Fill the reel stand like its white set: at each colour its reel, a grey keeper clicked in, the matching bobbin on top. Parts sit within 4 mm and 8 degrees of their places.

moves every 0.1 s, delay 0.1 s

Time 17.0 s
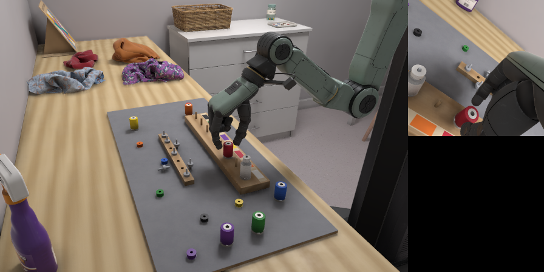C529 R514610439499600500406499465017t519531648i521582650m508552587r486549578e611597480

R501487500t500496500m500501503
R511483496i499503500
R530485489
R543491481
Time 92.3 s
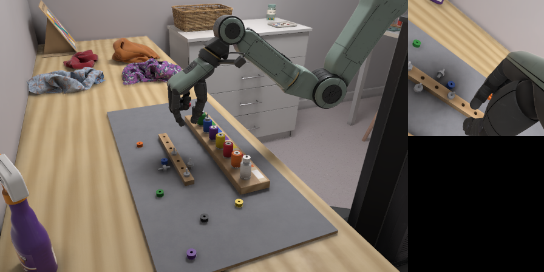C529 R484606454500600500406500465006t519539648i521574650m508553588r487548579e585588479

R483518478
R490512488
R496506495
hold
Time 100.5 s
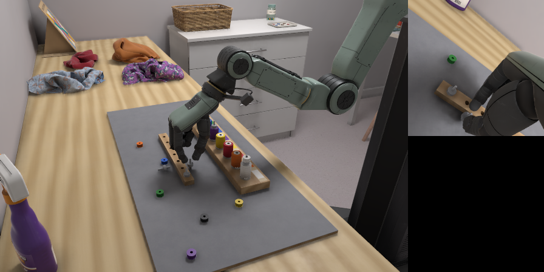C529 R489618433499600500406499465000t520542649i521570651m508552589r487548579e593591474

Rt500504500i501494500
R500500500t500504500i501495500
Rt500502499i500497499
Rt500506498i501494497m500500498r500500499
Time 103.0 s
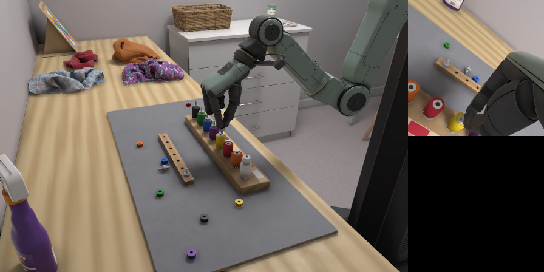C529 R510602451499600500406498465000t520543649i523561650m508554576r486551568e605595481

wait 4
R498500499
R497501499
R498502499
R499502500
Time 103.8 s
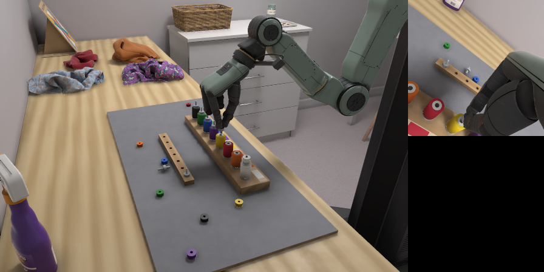C529 R509602451499600500406499465000t520543649i523561650m508554576r486551568e605595481

R500504500t504513496i500497498
R500506500
R501509500
R501510500
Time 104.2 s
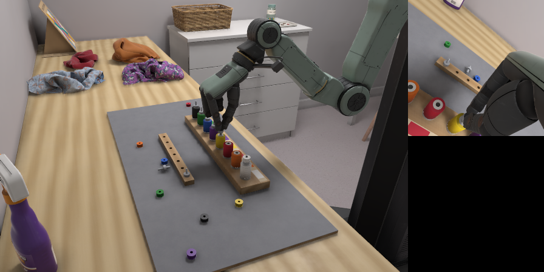C529 R509604451498600500406498465000t520543649i523561650m508554576r486551568e606596481

R501509500
hold
hold
hold
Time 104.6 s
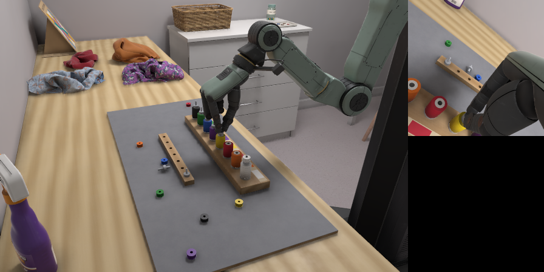C529 R509605451498600499406498465000t520544649i522561650m508554576r486551568e607596481

R500512501
R501518501
R501518501t500511497i501493497
R501516500t501509498i501495498
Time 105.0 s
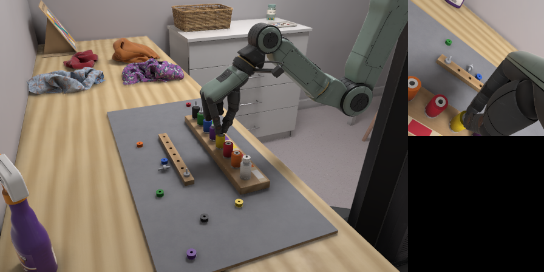C529 R509606451497600499406497465000t520544648i523561650m508554576r486551568e608596482

R500508500t500503500i500498500
R500500500t501500500i500501500
R500499500t501499500
Ri500502500
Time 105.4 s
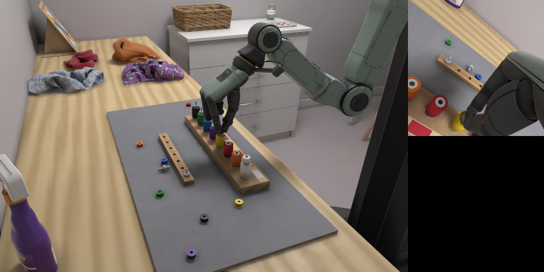C529 R509606451499600500406498465000t519542649i523561650m508554576r486551568e607596481

Rt501500500
Rt501499499i499506501
Rt500495499i497516503m500499504r500499503
Rt500493499i497517500m500499508r500498507
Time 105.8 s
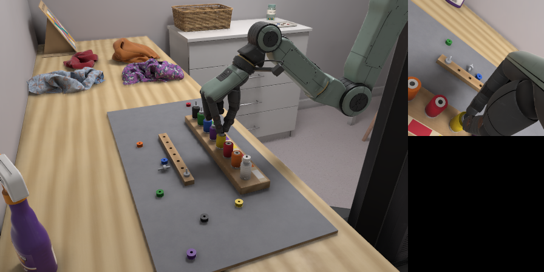C529 R509606451499600500406498465000t520539649i523561650m508554576r486551568e607596481

Ri498520499m500499510r500497508
Rt500499500i499508498r500498508
Rt500502500i500500499m500500506
Rt500504500i500494500m500500503r500500503
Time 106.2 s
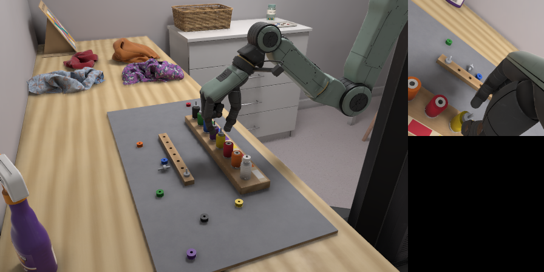C529 R509606451499600500406499465013t519533648i521579650m508552586r487548576e607596481

Rm499500503r500500502
Rt500503500i500497500
Rt500503500
hold
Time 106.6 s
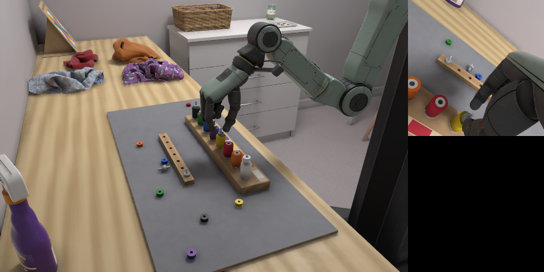C529 R509606451499600500406499465006t520537648i521573650m508552589r487548580e607596481

hold
R500493500t500499500i500502500
R499485498
R493479491
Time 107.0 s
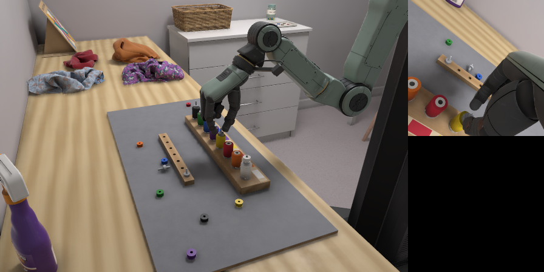C529 R509605451498600500406498465004t520539648i521573650m507552590r487548580e606596481

R486478481
R479492471
R475509465
R474519463
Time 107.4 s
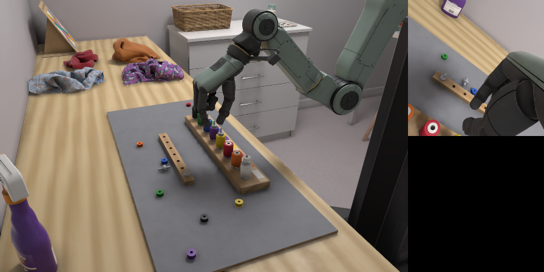C529 R502599441499600500406499465006t520538648i521574650m507552590r487548580e595592475

R475522463
R476523465
R478522469
R484518478
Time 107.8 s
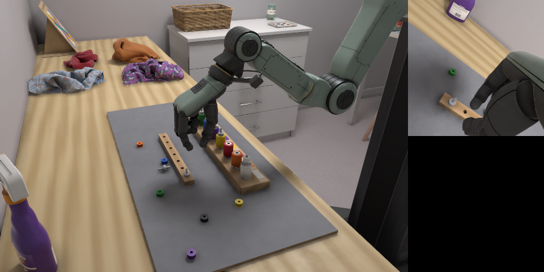C529 R492607427500600500406500465006t520538648i521574650m507552590r487548580e590589470

R491513487
R496506494
hold
hold
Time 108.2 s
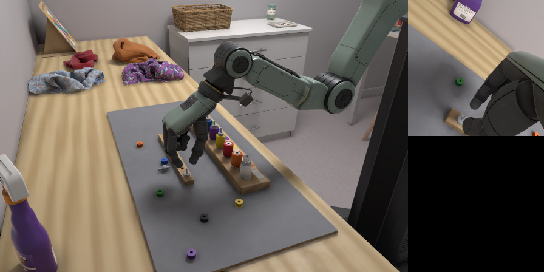C529 R487612420499600500406499465006t520538648i521574650m507552590r487548580e587587468

hold
R500505501
R500510501t500501500i500499500
R500513501t500504500i500496500
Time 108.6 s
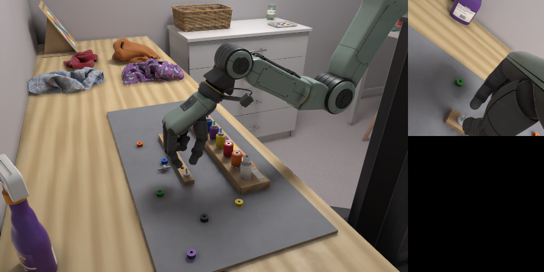C529 R487613420498600500406498465006t520538648i521574650m507552590r487548580e588588468

R500511500
R500507500t500504500i500496500
R500504500t500503500i501496500
R500502500t500503500i501496500
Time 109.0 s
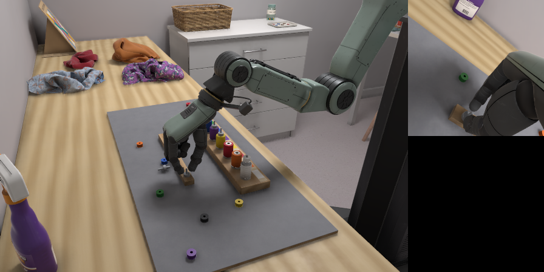C529 R487618420499600500406499465000t520542648i521570650m507552590r487548580e589588469

Rt500503500i501496500
Rt500503500i500496500
Rt500504500i500496500
Rt500501499i500498499
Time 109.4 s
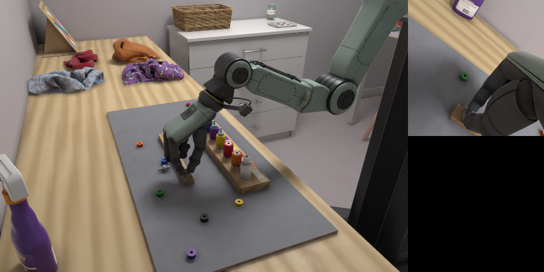C529 R487618420498600500406498465000t520545649i522566651m507552590r487548580e589589469

Rt500505498i501495498m501500497r500501498
R500500500t501509497i502491496m501500496r500500496
R500492500
R502482501m500500496r500500496
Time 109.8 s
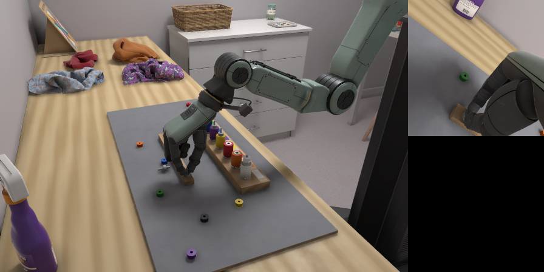C529 R487618420499600500406499465000t520546648i523565650m508552587r487549577e589588468

R510470507m500500496r500500497
R520464514m500500496r500500497
R531470523m500500496r500501497
R540480529
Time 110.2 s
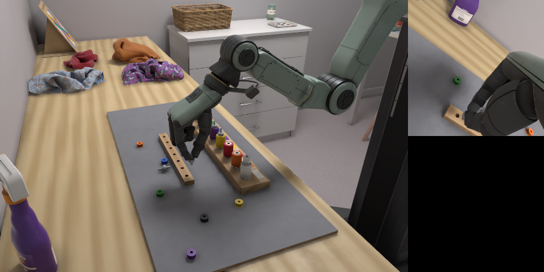C529 R492606423498600499406498465000t520546648i523565650m508552583r487548574e590589469

R543488531m500500496r500501497
R541494529
R530502522m500501497r500501497
R518506513
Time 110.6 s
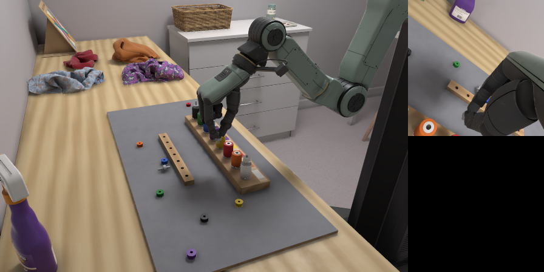C529 R509600436497600499406497465000t520546648i523565650m508553578r487550570e602594476

R508506506
Rm500501499r500501499
R500500500
hold
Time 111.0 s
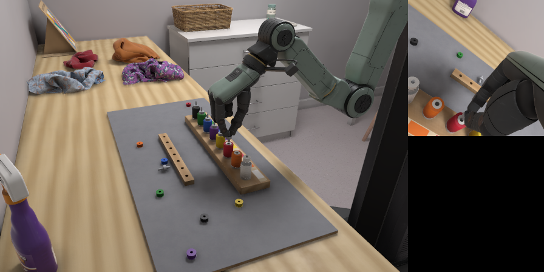C529 R514602439498600499406498465000t520546648i523565650m508554576r486551568e607596478

hold
hold
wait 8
R500502500
R500504501
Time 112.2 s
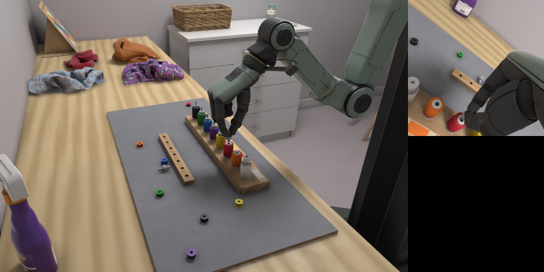C529 R514602439499600500406498465000t520546648i523565650m508554576r486551568e607596478

R500506501
R500506500
R500508500
R501511500
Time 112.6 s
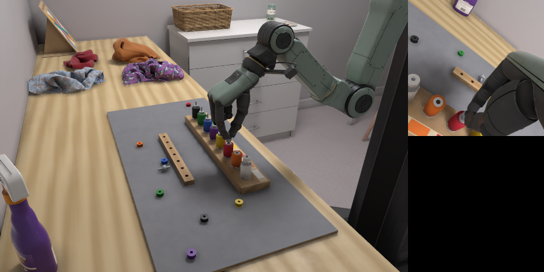C529 R514604440498600500406498465000t520546648i523565650m508554576r486551568e609596479

R501510500t502508497
hold
hold
hold
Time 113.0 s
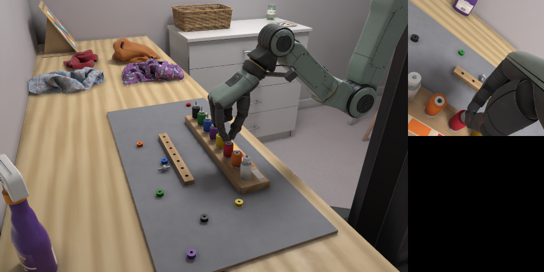C529 R514605440498600499406498465000t520547648i523565650m508554576r486551568e609596479

R501512500
R502517501
R503519501
Rt501506498i501494498
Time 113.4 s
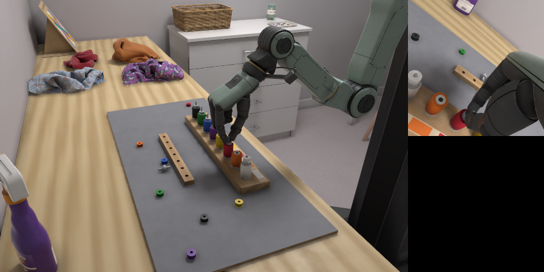C529 R514607440497600499407497465000t520546648i523564649m508554576r486551568e611596480

R501508500t500502500i500498500
R500500500t500499500i500501500
R500499500
hold
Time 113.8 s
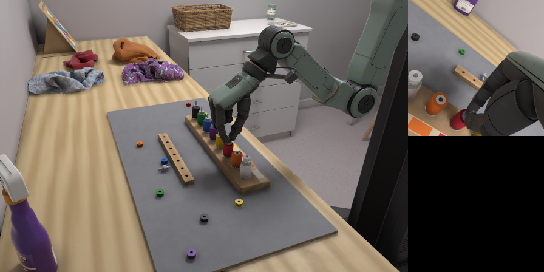C529 R514606440498600499406498465000t519545648i523565650m508554576r486551568e610596479

R501499500
hold
hold
hold
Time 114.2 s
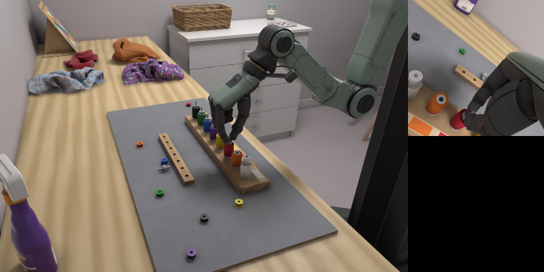C529 R514606440499600500406498465000t519545648i523566649m508554576r486551568e610596479

hold
hold
hold
hold
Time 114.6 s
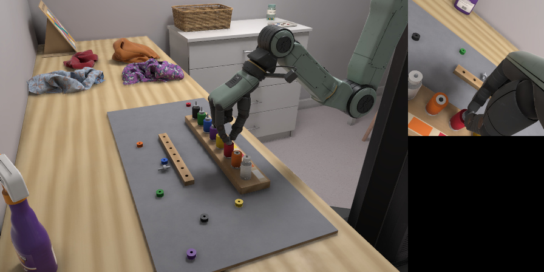C529 R514606440499600500406499465000t519545648i523566649m508554576r486551568e610596479

R500498500t501498500i500502500
R500495500500501500500t501492500i499509500m500499503r500499503
R500491500499507500500t501490500i498511500m500499504r500498507
R499487500498514499500t500493501i498508501m500499509r500497508
R496483500498517499500t500498501m500499505r500498508
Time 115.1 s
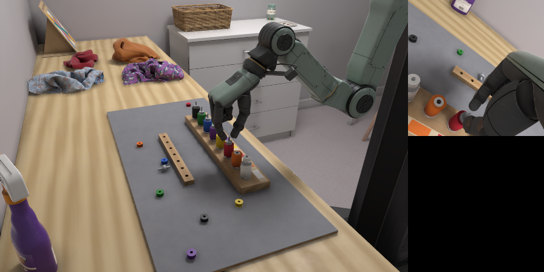C529 R514603440499600499404498472008t520537648i522575649m508553579r487550572e608596478

R492482498498518500500t499500501m500500503
R484488496498518500500m500500503r500500503
R477496495498517499500r500500502
R475503495499517500500
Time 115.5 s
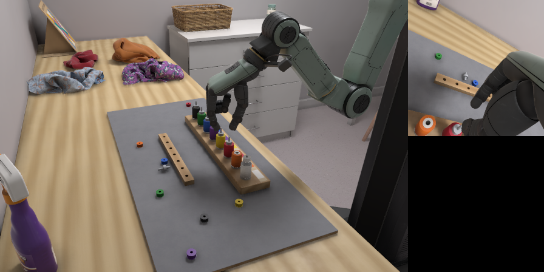C529 R509597438498600495400498499010t519536649i521577650m508553585r487548579e600593473

R475508495499517500500m499500503
R476511495498518501500
R477512495498518501500
R477513494498517501500m500500502
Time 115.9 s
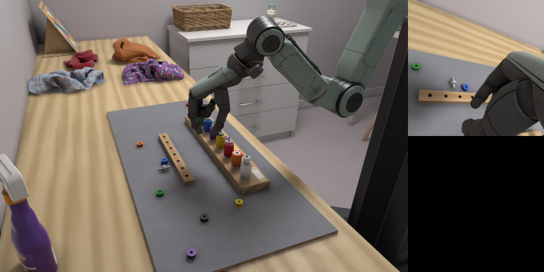C529 R499600437498600494403499522010t519536649i521577650m508552588r487548580e595591469

R477512494498517501500
R477513495498517501500
R477512495499517502500
R477512495499518502500
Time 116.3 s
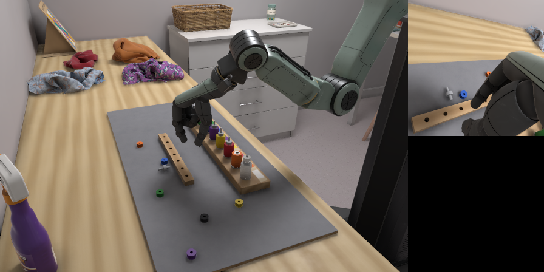C529 R489606434495600491412500547010t519536649i521577650m508552590r487548580e589587465

R478513495498518502500
R479513495498517502500
R481512496499517502500
R485510497499517502500
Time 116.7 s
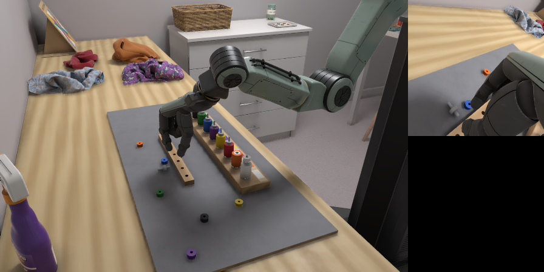C529 R479611432490599491428499569010t519536649i521576650m508552590r487548580e581582459

R489508497499517502500
R493506498499518502500
R497503499499516502500
R499501499499510501500
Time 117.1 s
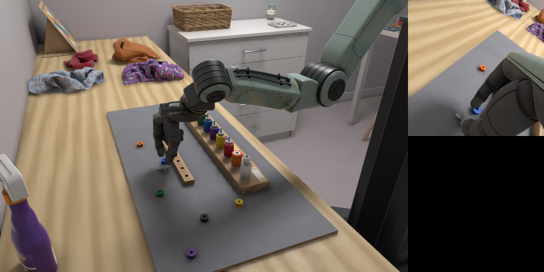C529 R473615431486599493449499586010t519536649i521576650m508552590r487548580e574575454

hold
hold
hold
R500504500
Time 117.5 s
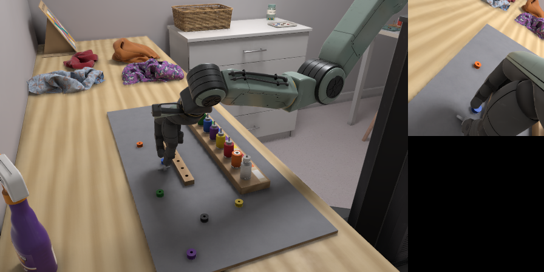C529 R473616431484598493457499590010t519536649i521576650m508552590r487548580e572574452

R500509500
R500511500
R500511501
R500510500
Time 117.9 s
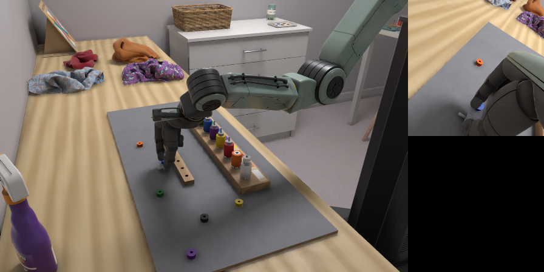C529 R473619431484599493457499590010t519536649i521576650m508552590r487548580e573574452

R500509500t500502500i500497500
R500506500t500506500i500494500
Ri501494500
R500501500t500505500i501494500
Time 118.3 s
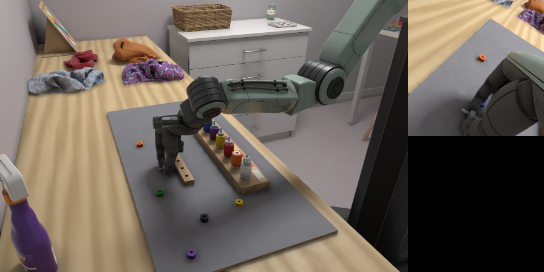C529 R473623431484599493457499590007t519538649i521574651m508552590r487548580e573574452

Rt500502499i500498499
Rt501505498i501494498m500500498r500500499
Rt501509497i501491497m500499496r500500496
Rt501511497i501490497
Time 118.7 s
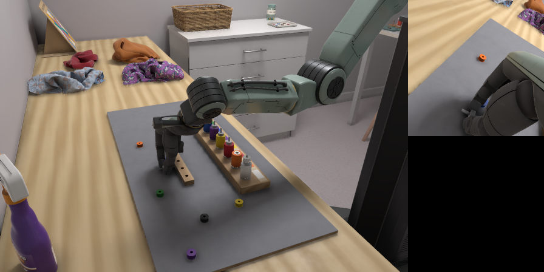C529 R473623431484598493457499590003t519540649i521571650m508553590r487548580e573574453

Rm500500496r500500496
Rm500500496r500500497
R500500500m500500496r500500497
R500499500500499500500i502491497m500500496r500501497
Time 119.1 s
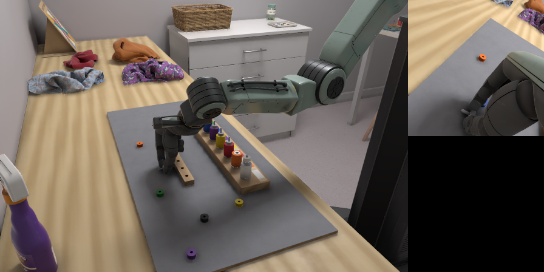C529 R473623431484598493457499590001t519541648i521570650m508552584r487548575e573574453

R500497501500492500500m500500496r500501497
R500496501500485500500
R500495501500482500500t502510497i501491497m500500496r500501497
R499494500500481500500
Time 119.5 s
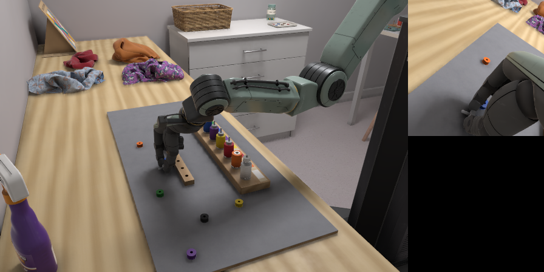C529 R473622431486599491444499583001t519541648i522570650m508552580r487549571e577578456

R499494497500481500500
R498495495499481500500m500501498r500501498
R497496493499481501500
R497498492500482501500
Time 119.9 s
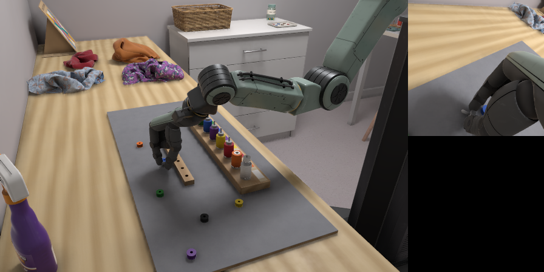C529 R472619430489599488424500566001t519541648i522570650m508553577r487550569e579581459

R496500490500482500500
R496502490500481500500
R497504492499481500500
R498505494499482500500
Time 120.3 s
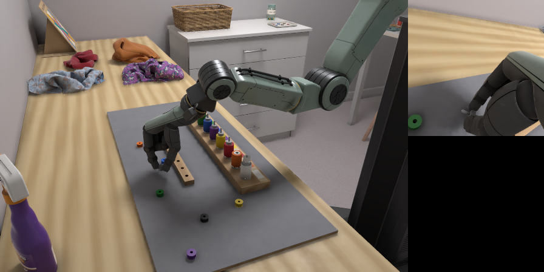C529 R471619425493599485407499538001t519541648i522570650m508553576r486551568e580583463

R498505496500482500500
R499505497500482500500
R499505499499482500500
R499504500499481500500
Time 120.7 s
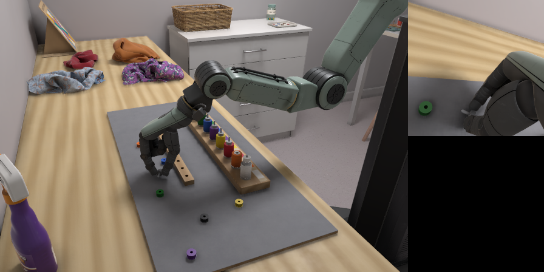C529 R470621423497599484401499514001t519541648i522570650m508553576r486551568e580583465

R499502500499481500500
R499501500499483500500
R500500500500490500500t503510497m500501500r500501500
R500500500
